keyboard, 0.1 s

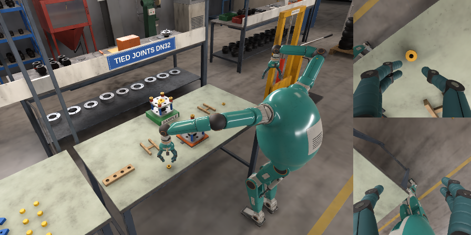R 751 891 1823, 1 100 0, 100 -1 -3, 121, tips 0 -70 145, 12 68 146, -12 68 147. L -106 1059 1067, -1 100 0, -100 -1 -7, 40, tips 0 29 145, 12 -28 146, -12 -28 147. Base. Camera 1111, -3 57 82, 100 5 0

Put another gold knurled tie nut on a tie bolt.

R> x1 L> f3 s4
